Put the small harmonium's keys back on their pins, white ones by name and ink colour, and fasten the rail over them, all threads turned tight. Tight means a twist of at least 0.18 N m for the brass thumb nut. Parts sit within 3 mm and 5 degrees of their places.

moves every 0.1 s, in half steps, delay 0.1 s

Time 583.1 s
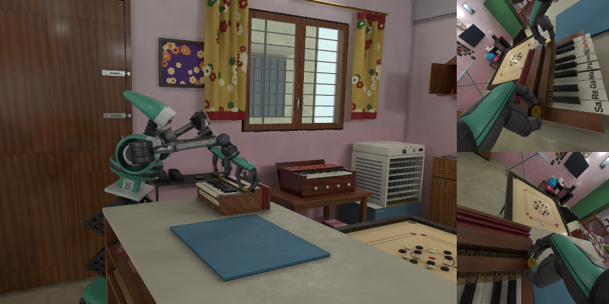C508 R520586629499600499600501505028t516526624i524569625m507568625r490540560l478541554e414550612 L492586690500600500410500543029t515475624i524431626m506430626r491460564l478461558e458524785

R500498500502398499500t499504500i500496500m500497500r500500506l501498505 L499498498500402500500t500497500i500504500m500504500l500500501e510548418
R502502499503392501500t499505500i500495500m500495500 L497504499501396502500t500496500i500506500m500506500e516578411
R502502499502396499500t500505500i500495500 L498504501501400502500t500496500i500506500m500506500e502568415
R501502502502434499500t500505500i500495500m500495500 L496504502501438502500t500501500i500506500m500506500
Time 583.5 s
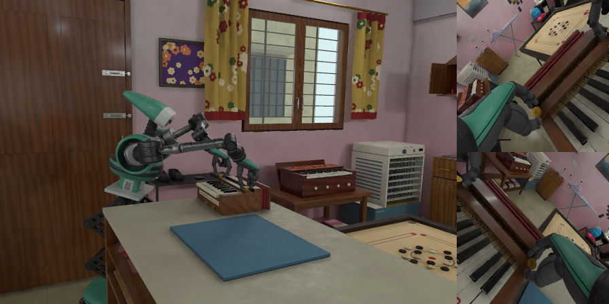C508 R520586629499600500562500578021t515529625i524565625m507565625r490540566l479540559e429550620 L492586690501600499407500464022t515473624i524436626m506435626r490460566l479461560e458534764

R499498503500486500500t500500499i500495500m499500500 L496500502501486502500i500506500m500506500
R498500501498548501500t499501499m500501500 L496502502501544502500i500506500m500506500
R500500500498592501500t500509498i499498499m500497499r500501499 L498500501501586502500t501495499i500503499m500502499e522484580
R498500501499606498500t501515496i499496498m500494498r500500497l500500498 L497500499501602502500t501488498i499505498m500503498r500499498l500500498
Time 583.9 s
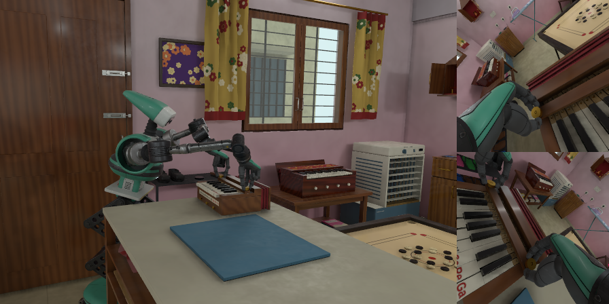C508 R521586629499600500559501581020t515527625i525561626m506564625r490540566l479539559e428550619 L492587690500600500408500460020t515475624i524439626m506440626r490460566l479461560e458534765

R498500501499604498500t502517495i498495498m499492497 L496500500502600499500t501483496i498507497m500504497r500500497e521502587
R501498502499602498500i499494498r500500497l501500497e460492486 L497500499500598500500t500485496i498509496m500505497l501500497
R501498502500602500500t502514496m500491497r500500497 L498500501501598502500t500487496i498510496m499506497r500500497
R500498500500604500500r500500497l501501498 L498498501501598502500r500500497l501499498
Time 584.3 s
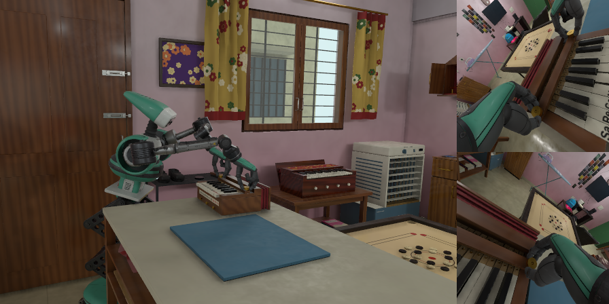C508 R520586629499600500600501510017t515531624i524561625m506564625r490540563l479540557e414549613 L492587690500600500408500539017t514471624i524438626m507440625r490460563l479461557e464535787

R500498500500610500500t502514496r500500497l500500498 L498500501500602500500t501488497r500500497l501499498
R500498500500612500500e544462528 L498500501500604500500i498511497r500499497l500500498
R498498501498612501500m499491496r500501497l500500498 L499498503501606502500l500500498
R498498501498614501500 L499500503501606502500
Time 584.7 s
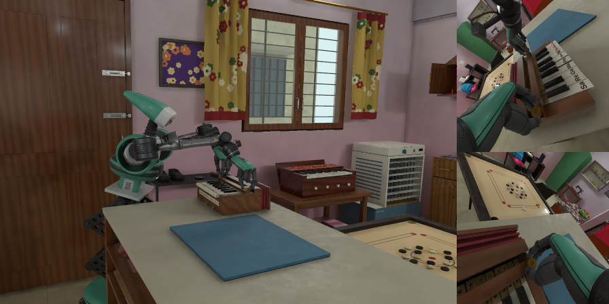C508 R521586629500600501578500437017t515531624i524561625m507564626r490540560l479540554e421543617 L492587690501600501458500591017t514471624i524438626m506440625r490460559l479460554e467548795

R498498501498616501500t502513496r500501498l500501498 L499500503499608503500t501489497r500499498l500499498
R498496501499618503500t502512497i498494498m500492497r500501498l500501498e589478575 L497500504499612503500e504542434
R498498501499618503500t501513497i498493498m500491497 L497500504501612502500
R496496502498600501500r499501499l500501499 L497500504501596502500t500489497r500499499l500499499e487492407
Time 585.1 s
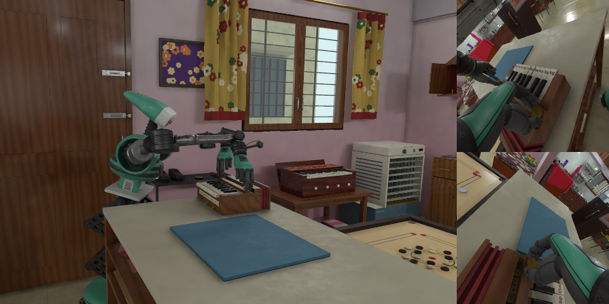C508 R521586629500600501516501401017t517531624i524561625m506564625r490541557l478541552e434539627 L492587690501600500525500597017t514471624i524437626m506440625r490459557l478459552e469556787

R497496504498556501500t500514496r499502499 L497500504501556502500
hold
hold
hold
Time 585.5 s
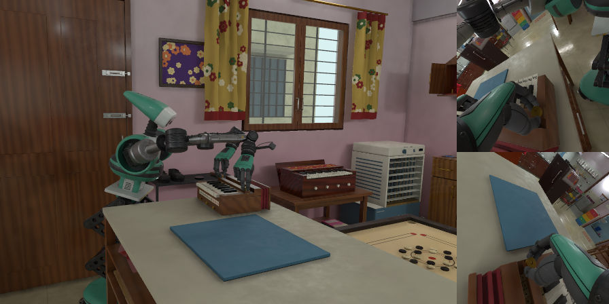C508 R521586629500600500469500405017t517531625i524562626m507564626r490543556l478542551e444540638 L492587690501600499564500577017t514471624i523438626m506440625r490458556l478458551e467555775

Rt500508498i499495499m499494498 L498498505t500493498i499507498m500504499
R495496503500490500500t500501500i500499500m500499500 L500496504500492500500t500499500i500501500m500501500e501490513
R496496502500452500500t500499500i500501500m500501500 L500498504500454500500t500501500i500499500m500499500e509486556
R496496502502410499500t500499500i500501500m500501500 L500498504500414500500t500501500i500499500m500499500
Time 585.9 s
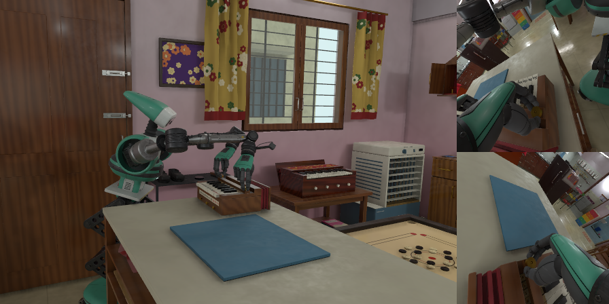C508 R521586629500600500471500404018t517531625i524563626m506564626r490543556l478542551e444540637 L492587690501600500563500578018t513471624i524438626m506439626r490458556l478458551e467554776

R496496502502388499500t499498500i500502500m500502500e415498423 L500498504498396501500t501502500i500498500m500498500e502466594
R496498502502384499500t499498500i500502500m500503500 L501498502498392501500t501503500i499498500m500499499
R499500503502386499500t498495499i499505499m500505499r500498502l500499502 L500498500498394501500t501504500i499494499m500495499r500501502l500501502
R501500502502390499500m500503499r500499504l501498503 L500498500496396502500t501502500i499495499m500494499r500501504l500501503
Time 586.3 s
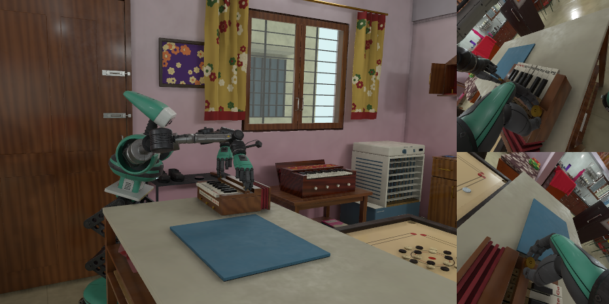C508 R520586629500600500540500408023t517528625i525566626m506567626r490543556l478542551e429540623 L492587690501600501500499600024t514474624i524434627m506435626r490458556l478458551e467547792

R500498500501390497500t498498500i500502500r501497505l501498506e433532456 L497498499496398502500i500497499m500496500l501502505e469414495
R498498501501390497500r500499506 L498498501498400501500i501500500r500501506l500500503
R498498501501392497500i500499500m500499500 L497498499500400500500m501501500l500500502e464426446
R499500498501394497500r500501503l500500502 L499500498500400500500r500500504l500500502
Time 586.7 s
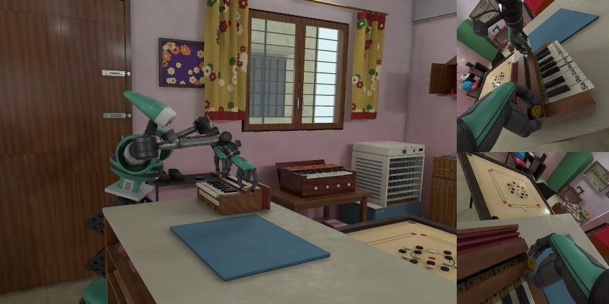C508 R520586629499600500593501463030t515524624i524570626m506570625r490540562l479539557e416546614 L492586691500600500433500574030t514476624i523430625m506430625r490459561l478460556e462530793

R501498497501396497500r500500502l500500502 L502500499499402498500i500501500r500500502
R501498497501396497500r500500502 L500500500500404500500e485496421
R500496500502396499500t500503500i500497500m500498500 L498498501500402500500t501499500i500503500m500502500r500500501l501501502e504536419
R500498500502394499500t500506500i500494500m500495500r500500501 L497500499498398501500t501496500i500506500m500505500e514568412
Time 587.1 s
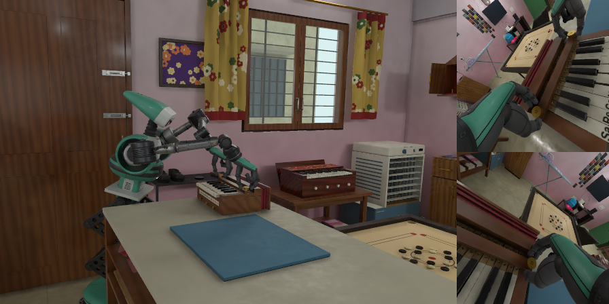C508 R520586629499600499593501537029t515525625i524569626m506569625r490540565l478539559e416550613 L492586690500600500401500513029t514476624i524431626m507431625r490460565l478460558e456523778

R503502501502392499500t500506500 L497504499499396503500m500505500e503570408
R503502501504426498500t500505500i500494500m500495500 L496506500501428502500t500496500i500506500m500505500
R501500502502474499500t500500499i500494500m500501500 L496504500501476502500t501501500i500506500m500505500
R497500499498536501500t499501499i500494500 L496500502501534502500i500506500m500505500
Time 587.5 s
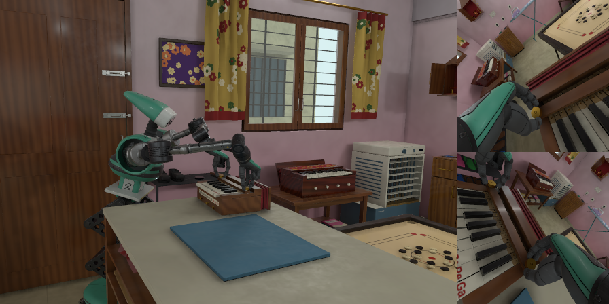C508 R521586629500600501548500587021t516528625i524563626m506564625r490540566l478539559e431550622 L492587690501600499413500450021t514474624i524437626m507437625r490460566l479461560e457534762

R497500499496586502500t500508498i499498499m500497499 L498500501501580502500t501497499i500502499m500501499e522486576
R497500499497608499500t501515496i499497498m500493498r500500497l501500498 L498500501503602501500t500490498i499504498m499503498r500500498l500500499
R500502500499610498500t503519495i498494497m500492497 L497500499502604499500t501485497i498507497m499504498r500500497l500500497e524502593
R500500500499606498500t503516495r500500497l501500497 L499500498500600500500t500486497i498510497m500505498l501500497
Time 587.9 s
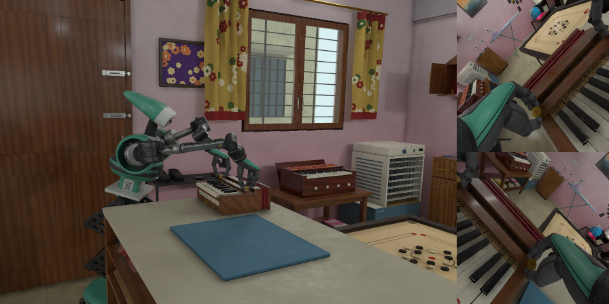C508 R520586629499600500583501556018t514529624i524561626m506565625r490540565l479539559e420550615 L492587691500600500400500493019t516473624i524438626m506439625r490460566l479461559e461533774

R501500502499604498500t503515496i498492497r500500497 L500498500501598502500i498511497m500506498r500500497
R501500502499604498500m499492497r500500497l501500498 L500500500501598502500t501488497r500500497l501499498e517536569
R500498500499608498500r500500497l500500498 L498500501500602500500l500500498
R498498501500610500500 L498500501500604500500r500500497l500500498
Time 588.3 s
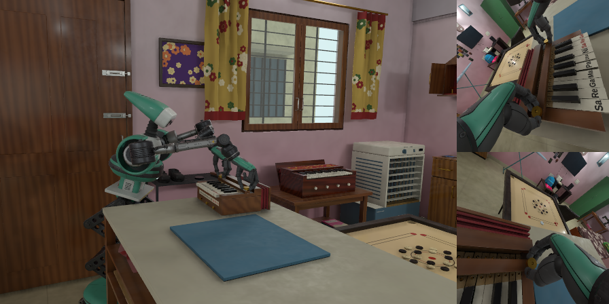C508 R521586629500600500599500483017t515530624i524561625m506564625r490540561l479539556e414549613 L492587690500600501420500561017t515471624i524438626m506440625r490460562l479460556e465538790

R500500500500612500500r500501497l500500498 L498500501501604502500
R500498500498614501500e574466549 L498500501501606502500i498511496m500506497r500499497l500499498
R497498499498616501500i498491497r500501498l500501498 L496500502501608502500
R497498499498618501500e585472573 L497500504501610502500
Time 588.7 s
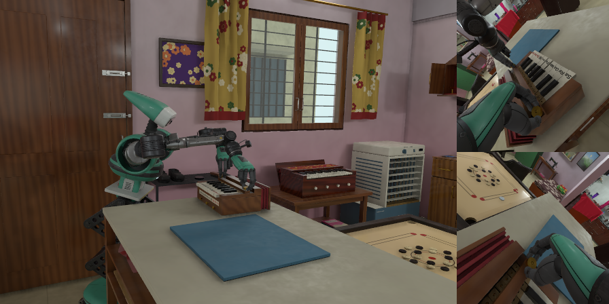C508 R521586629500600501557501418017t516531624i524562625m506564625r490541558l479540553e425543619 L492587690501600500484500599017t515471624i524438626m506440625r491460559l479460553e468551794

R497498499498618501500 L497500504501612502500r499499498l500499498e496522411
R496498502498602501500t501514496r499501499l500501499 L495500504501600502500e487492407
R495498503498560501500 L495500504501558502500
L495500504501520502500r500498499
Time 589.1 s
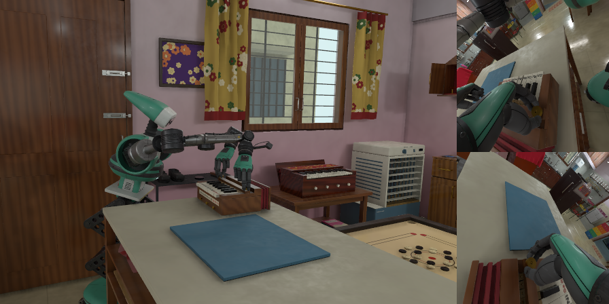C508 R521586629500600500479500402017t516531624i524562625m506564625r490541557l478541552e442540635 L492587690501600499557500582017t515471624i524438626m506440625r490458556l478459551e468556778

Rr500502499
hold
Rt500509498i499494499m500495499r500501500 L497498504503500501500t500492498i499507498m500504499
R497496504t500502500i500499500m500499500r500499500 L498498505t500498500i500502500m500501500r500501500e499490498
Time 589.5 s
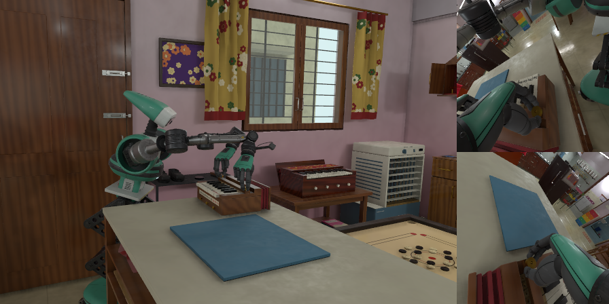C508 R521586629500600500470500405017t517531624i524562625m506564625r490543556l478541551e444540637 L492587690500600498564501577017t515471624i524438626m506440625r490457556l478459551e467555775

R497496504502486499500t500499500i500501500m500501500 L498498505503488501500t500501500i500499500m500499500e501488517
R496496502502450499500t500499500r500499500 L498498505503450501500t500501500i500499500m500499500
R496496502502414499500t500498499i499501499m500502499 L498498505502414499500t500502499i500498499m500499499
R497498504502398499500t500497500i500502500m500503500 L497498504500398500500t500503500i500498500m500498500e501466592
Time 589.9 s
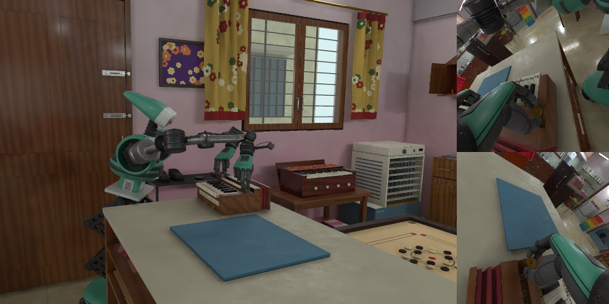C508 R521586629500600500484500401020t517529625i525564626m506565625r490542556l478541551e441540634 L492587690500600500552500585020t515472624i524436626m506438625r490458556l478459551e468553780

R497500504500408500500t498508498i499495499m501497499r500498510l501498508 L498500501498408501500t500495500i500503499m500501499r500502510l501502509
R499500503500446500500t500519495i498489497m500491497r500499507l501498506 L500502500496444502500t500496501i500502500m500501500
R501500502t501527490i497483495m500487495r500500502l501500502 Lt500495501
Rt502525490i497482494l501500498 L501500502t501494498i499504499m500503499
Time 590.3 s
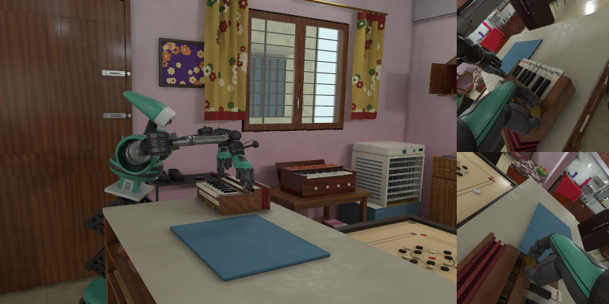C508 R520586629500600500542500409018t516532624i524566626m506564624r490540563l479539557e429542622 L492587690501600500496500600020t514471625i524436626m507435625r490460564l479461558e467547794

Rt502524491m500490496r500500497l500500498 Lt502483494i498510497m499508497r500500498l500500498
Rt503525490m499489496r500500497l500500498 Lt503474490i498515495m499512495r500500497
Rl500501498 Lt504473490i498515495m499512495r500500497l500500497
Rm500490496r500501497l500501498 Li497516495m500512495r500500497l501500497
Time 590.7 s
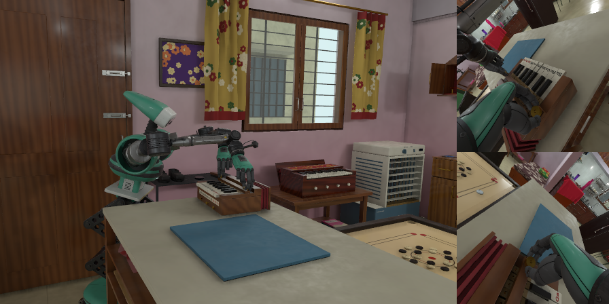C508 R520586629500600500543500410016t515533624i523565626m506563624r490541560l479540554e429542622 L492587690500600499494501600017t514469624i524437626m506438625r490460564l479461558e467547794

Rl500501498 Lt504473489r500500497
Lr500500497l501499498
Rr500501499l500501499 Lr500500497l500500498
hold
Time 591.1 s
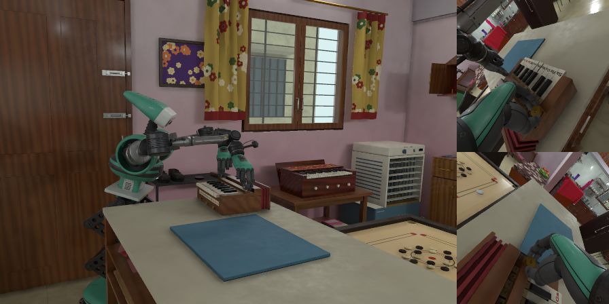C508 R520586629500600500543500410016t515533624i523565626m506563624r490541557l478541552e429542622 L492587690500600499494501600016t514469624i524437626m506438625r490460560l479460555e467547794

Li498516494r500499498l500500498
R504498503500506500500 L500500500503506501500t504478492i498514495m499509496
R504498503500524500500e522490518 L500500500503526501500t503481494i498512496m499508497
R504498503502550499500 L500500500500550500500m500508497r499499499l500499499
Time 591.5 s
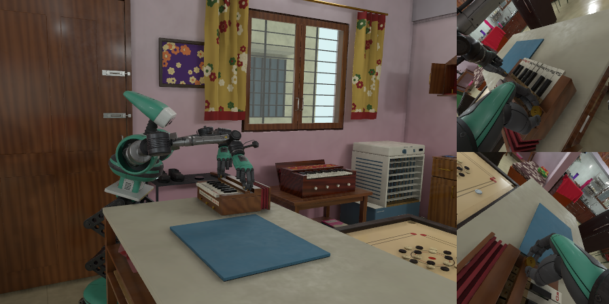C508 R520586629500600500540500408016t515533624i523565626m506563624r490542556l478542551e429542622 L492587690500600500498500600016t514469624i524438626m506438625r491459557l479460552e467547793

R504498503500576500500 L500500500500574500500t502480493
R501498502500586500500t507526490r499501499e565492562 L498500501500584500500t501479493r499499499l500499499e499524428
R501498502500578500500 L498500501500576500500i498513496r500499499l500499499e493502428
R499498503499558498500t510526490i498485495m499488495 L496500502500556500500t501477491i497514495m500509496r500498499e490488441
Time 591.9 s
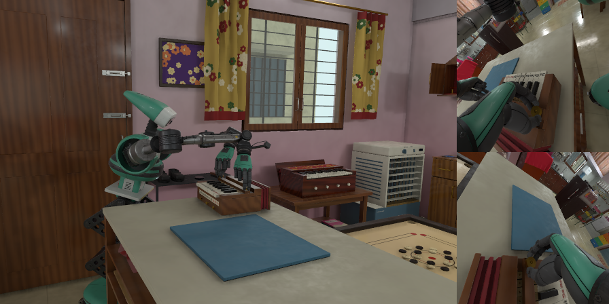C508 R521586629500600501489501401016t511533623i524564625m507564625r490543556l478542551e439540631 L492587690500600499548501588016t516469624i524437626m506438625r490458556l478459551e468553783

R499498503498532501500 L496500502502530499500t501475491m500510496
Lt501473489i497516494m500511495
hold
Rt511526489m499487495
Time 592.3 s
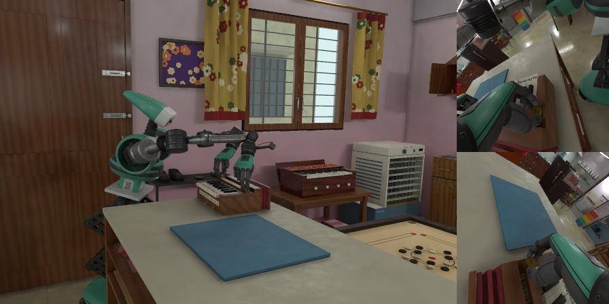C508 R521586629499600500470500405016t511533623i525563625m506564625r490543556l478542551e445541637 L492587690500600500564501577016t516469624i524438626m506439625r490457556l478458551e466552775

Rt508517494i498490497m500492497 L496498502t500482494i498510497m500507497
R498496501t502504499i499498499m500498499 Lt500496499i499502499m500502499
Rt500499500i500501500m500501500 L496496502t500501500i500499500m500499500
R498496501t500499500i500501500m500501500 Lt500501500i500499500m500498500
R498496501499488498500t500498500i500502500m500501500 L498498501499488498500t500501500i500498500m500498500
R498496501501450497500t501498500i500502500m500502500 L501498502499450498500t500502500i500497500m500498500
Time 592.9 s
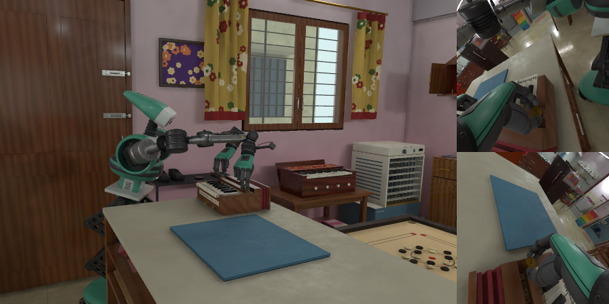C508 R521586629499600500470500405020t511531624i525565626m506566625r490543556l478542551e445541637 L492587690500600500564500577020t516472624i524436626m505437625r490457556l478458551e466552775

R498498501502416499500t502494500i500504500m500505500r500499502l500499501 L501498502500414500500t500504500i500494500m500495500r500501502l500501501e507474590
R496500502500400500500i499503500r501497503l501498505 L498498501500398500500t499504500i500496500m501495500r500504504l501502505
R496502502500410500500t503504501i499494500m500496500r500498510l501497508e431506442 L498500501497408499500t499494500i499507500m501504501r500503510l501502509
R497500499500446500500t502504501i499494500m500495500 L499500498496446500500t499494500i499507500m501504501
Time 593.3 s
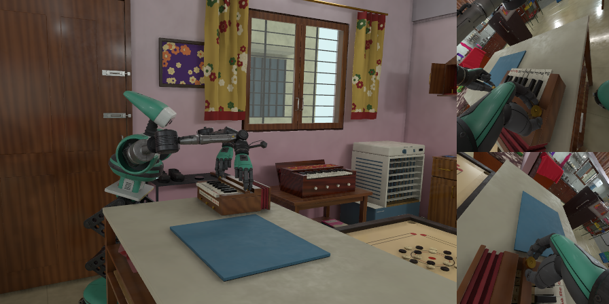C508 R521586629500600500521500402029t513526624i525569626m506570625r490541558l478541553e434541626 L492587690500600501518499598028t516475625i524431626m506432625r490458558l478460553e467547789

Rt502504500i499493499m500495500 Lt500494500i500507500m500505500
Rt501505500i499498499m500499500 Lt500497499i500503499
Rt501501500i500497499 L501500502t501486496i499507498m500507497r500500499l500500499
Rt501511497i499492498m500494498r500500498l500501499 Lt502476491i498512496m499511495r500500497l500500497
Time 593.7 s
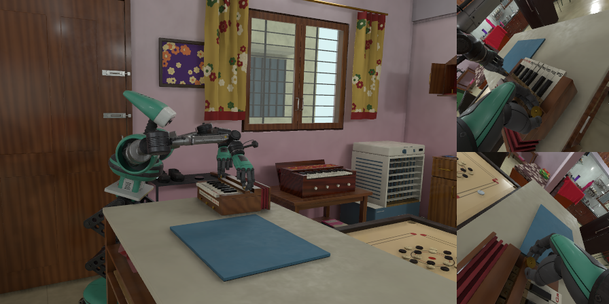C508 R520586629500600500543500410020t514530625i524565626m506566625r490540566l479539559e429541622 L492587690500600499494501600019t515472625i524438626m506436626r490460566l479461560e466542794

Rt502521492i498486496m500489496r500500497l501500497 Lt503471489i497515495m499514494l501500497
Rt503527489i497484495m499486494l501500497 Lr500500497
R501500502500506500500r500500497l501501497 L500498500500506500500i497515494r500500497l501499498
R500498500500526500500i498484494r500500497l501501497 L500498500502526499500l501500498
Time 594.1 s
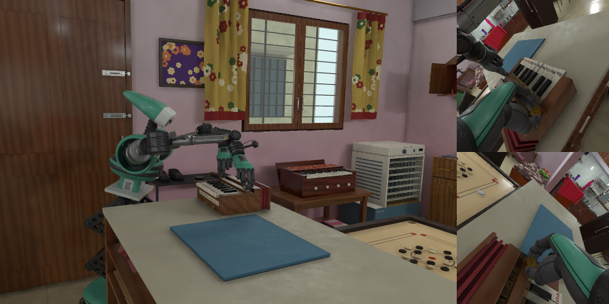C508 R520586629500600500543500410017t515533624i524564626m506565625r490540563l479539557e429541622 L492587690500600499494501600016t515469624i524438626m505438625r490460563l479461557e466542794

R500498500500550500500 L500500500502550499500r500500497l500500498
R500498500500574500500r500501497l500500498 L500500500502574499500
R498498501500586500500 L498500501500586500500t499473489r500499497l500500498e502532428
R498498501500576500500t507521493i497489497m501489496r500501497l500500498 L496500502500576500500
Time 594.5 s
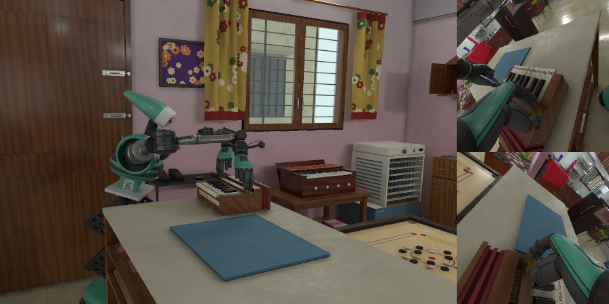C508 R521586629500600500512500401015t511533624i525562625m505565625r490541560l479540554e436541628 L492587690500600500527500596015t520469624i524437626m505439625r490460559l479460554e468549787

R496498500500556500500t510519493i496490497r500501497l500501498 L496500502500556500500t495474489i498517494m500511495l500499498
R495496503500530500500t512522492i496489497m500487495 L496498502500530500500t493474489r500499499
Rt512525490i496487496m499485494r500501499l500501499e509496509
R495498503t513525490i496487495r500501499l500501499 Lt491474489m501510495r499499499l500499499
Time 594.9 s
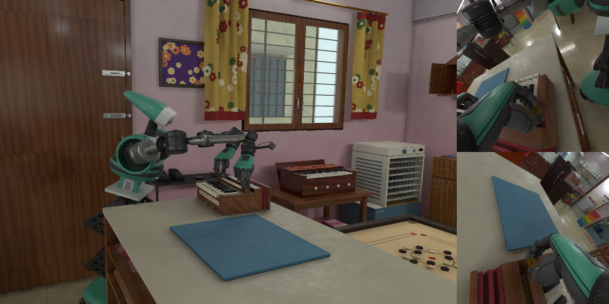C508 R521586629500600500470501405014t509534623i525561625m506565625r490542557l478541552e444542637 L492587690500600499563501578014t522468624i524437626m505440625r490459557l478459552e467552776

hold
Rt509517495i497491497m500490496 Lt495483494i498511496m501507497
R496496502t502504499i499498499m500498499 Lt499496499i499503499m500502499r501500500l500501500
Rt500499500i500501500m500501500r500499501l500499501 L496496502t500501500i500499500m499500500l500501501
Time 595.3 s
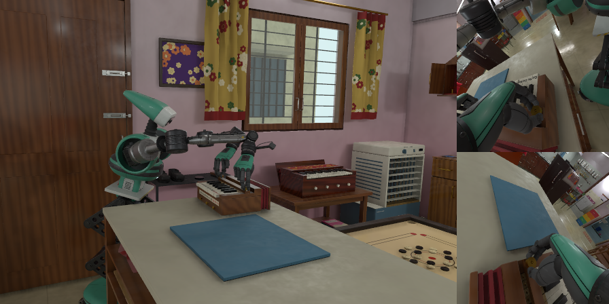C508 R521586629500600500470500405014t509534623i525561625m506565625r490543556l478542551e445541637 L492587690500600499563501578015t521468624i524437626m505439625r490458556l478459551e466551775

Rt500499500i500501500m500501500 Lt500501500i500499500m499499500
R494496501t500498500i500502500m500501500 L496496502500490500500t500501500i500498500m500498500
Rt500498500i499502500m500502500 L498498501502452499500t500502500i500498500m500498500
Rt502493500i500508500m500506500r500500502l501500501 L499498503502414499500t498505500i500495500m500494500r500501502l501500502e507472590
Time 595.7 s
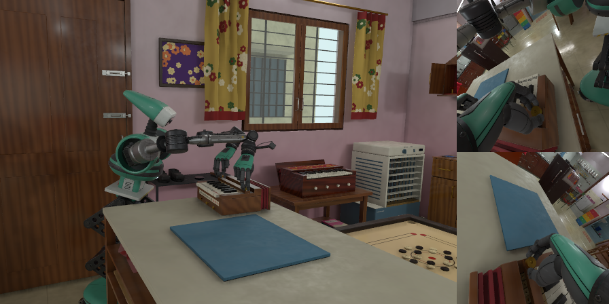C508 R521586629500600500469500405019t508532623i526564626m506568625r490542557l478541552e445541637 L492587690500600499561501579019t522471624i524435626m505437625r491458557l478459552e466551776

Rt504493501i498508500m500505500r500500504l501500503 L499498503497398499500t495505500m501495500r500503503l500500503
Rt505494501i498505500m500501500r500499503l501499503 L499500503496410500500t493496500i500507499m502504500r499501509l501501507
Ri498500500m500498500r500497504l501497503 L499498498497448499500t495495500i500507499m501504500
Rt502499500r500498504l500499505 L499500498498482501500t498495500i500506500m500505500
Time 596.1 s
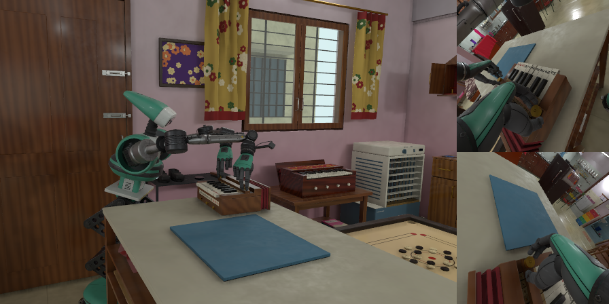C508 R521585629500600500470500405033t512524624i524572626m506572625r490541560l479540554e444541637 L492587690500600500502500600026t517474624i524433626m506434625r491461561l478460556e467544792

Rt502499500 L500500500t500499500i499501500m500501500
L501500502500500500500t501487496i499506498m500505498r500500499l500500499
Rt501500500r500501501 Lt502477492i498511496m500510495r500500497l500500497
Rr500501501 L498498501500506500500t502477492i498512496
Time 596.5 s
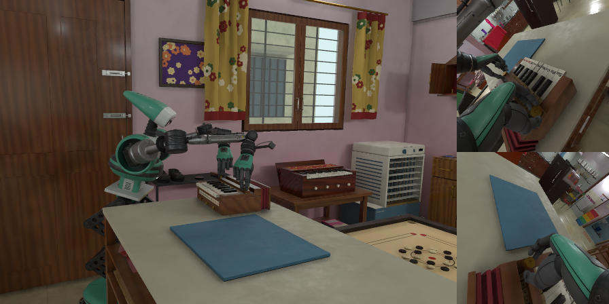C508 R521586629500600500470500405032t515523624i524571626m506570625r490539564l478539559e444541637 L492587690500600500494500600018t515470624i524436626m506437625r490460565l479460559e466543794

Rr500501501 L497498499500526500500t502482494i498510496m500508496r500500497l501499497
Rr500500501 L499498498500550500500i498510497r500500497e507528472
L498498501502574499500m499508497l501499498
L496498500502586499500t499480493i498512496r500500497l500500498
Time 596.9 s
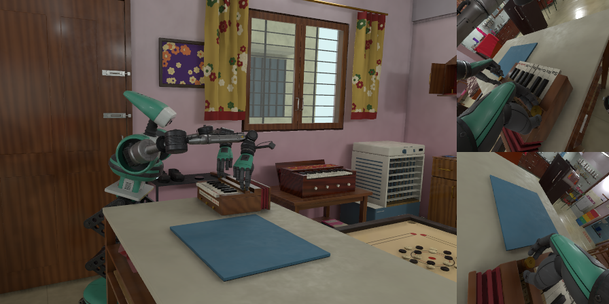C508 R521586629500600500470500405032t515523624i524571626m506570625r490540565l478539559e444541637 L492587690500600500512500599017t517469624i524436625m506438624r490460562l479460556e467546791

L496498500500578500500t497479492i498515495m500509496l500500498
R498498501 L494498501500558500500t495476491i498516494m501509496r500499497l500500498
L492498502500530500500t492476490i498516494l500499498
Lr500499498l500499498
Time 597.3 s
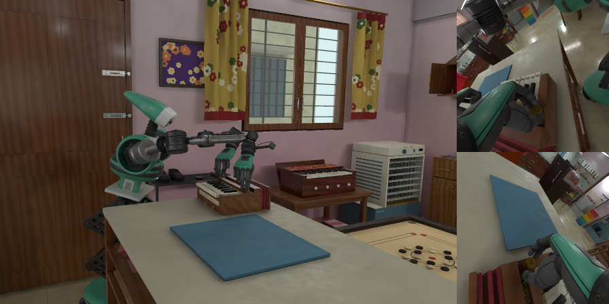C508 R521586629500600500470500405032t515523624i524571626m506570625r490540566l478539559e444541637 L493587690500600499560500580014t523467623i524436625m505441624r490460558l479459553e467552777

Lt490476490m501507497r500499499
hold
Lt488477490r500499499
hold
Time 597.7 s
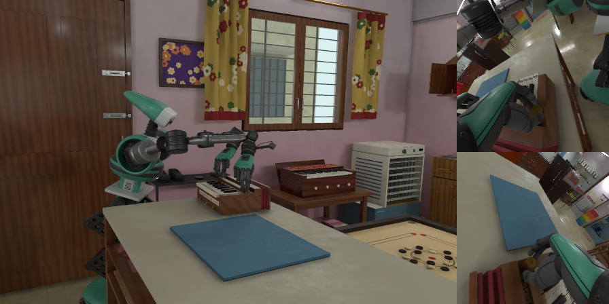C508 R521586629500600500470500405032t515523624i524571626m506570625r490540566l478539559e444541637 L493587690500600499563501578014t523467624i524436625m505441624r490458557l478458551e467552776

R496498500 Lt487476490i498516495r499499499
hold
hold
Lt487476490i498515495r500499500
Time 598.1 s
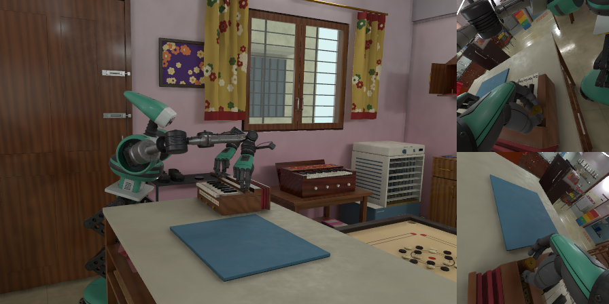C508 R521586629500600500470500405032t515523624i524571626m506570625r490540566l478539559e444541636 L493587690500600499563501578014t521468624i524436625m505441624r490457556l478458551e467552776

L493498503
Lt492478491i498513495m501507496
R496496502 Lt495490497i499506499m501503499
R496494502 L492496502t501500500i499500500m500501500r500501500
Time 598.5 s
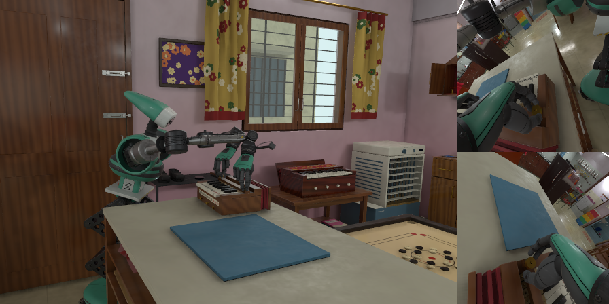C508 R521586629500600500470500405032t515523624i524571626m506570625r490540566l478539559e444541636 L493587690500600499563501578015t520468624i525436625m505440624r490457556l478458551e467552776

Lt501501500i499499500m500499500
L495496503503502501500t501501500i500498500m500498500
L495498503t500501500i500498500m500497500
Rt500499500i500501500m500501500 Li500499500m500499500
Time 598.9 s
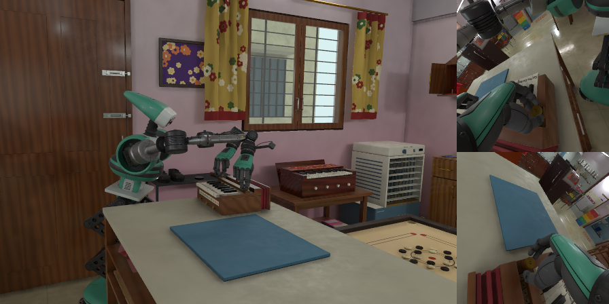C508 R521586629500600500470500405032t515523624i524571626m506570625r490540566l478539559e444541636 L492587690500600499564501577019t521471624i525434626m504438625r490458556l478458551e467552775

R496484500500498500500t500494500i500506500m500507500 L495484504t499506500i500494500m500493500r500500502l500501501e497486504
R495466498500496500500t500488500i500512500m500512500 L494464505t496512500i500489500m501485500r500500504l501502503e495474504
R475444490500482500500t500484500i500515500m500516500 L477444513500496500500t496516500i499485500m502480500r500501503l501502505
R449434482500462500500t500487500i500512500m500512500e432470444 L452436525500490500500t496517500i499484500m502482500r500502506
